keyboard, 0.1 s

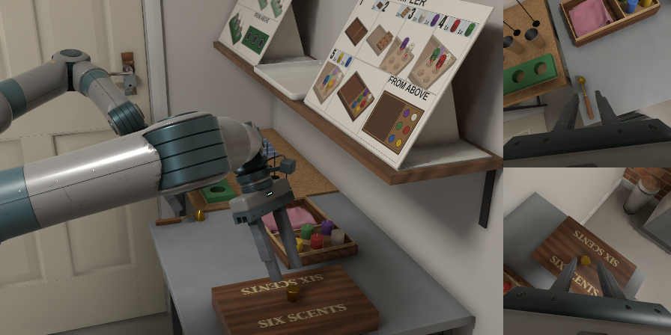R 59 641 1001, 31 91 -29, -67 0 -74, 50. L -201 687 1392, 40 91 11, 13 6 -99, 40. Base. Camera 751, 0 39 92, 100 1 0

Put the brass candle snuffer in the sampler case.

R> w1 L> a3 k1
